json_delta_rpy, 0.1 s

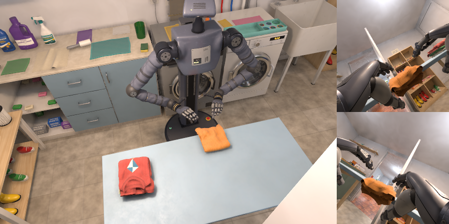R 307 -104 13, 80 39 -47, 43 19 89, 88, tips 15 -5 125, 21 98 126, 4 98 125, -13 98 122, -28 97 106. L 313 37 14, 77 -43 -46, -41 22 -89, 87, tips 15 4 125, 21 -98 126, 4 -98 126, -12 -99 122, -27 -98 105. Base. Camera 1242 -456 1237, -65 13 -75, 26 96 -6

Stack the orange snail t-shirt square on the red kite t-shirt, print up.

{"right": {"position": {"x": 1.1, "y": 0.2, "z": -1.7}, "rotation": {"roll": 0.9, "pitch": -2.0, "yaw": -0.4}, "grip": 0.97}, "left": {"position": {"x": 0.4, "y": -0.4, "z": -2.1}, "rotation": {"roll": -1.0, "pitch": -1.4, "yaw": 0.4}, "grip": 0.96}}
